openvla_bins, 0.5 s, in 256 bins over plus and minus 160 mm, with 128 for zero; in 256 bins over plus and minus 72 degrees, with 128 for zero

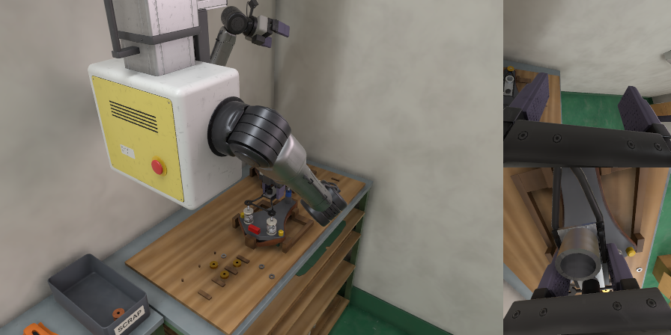R 81 90 1405, 1 86 51, 79 30 -53, 49. L 88 -460 1332, 84 13 53, 54 -8 -84, 94. Base. Camera 972, -1 -86 -51

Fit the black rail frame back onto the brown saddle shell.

128 132 130 128 128 128 102 128 128 128 128 128 128 255 128 128 128
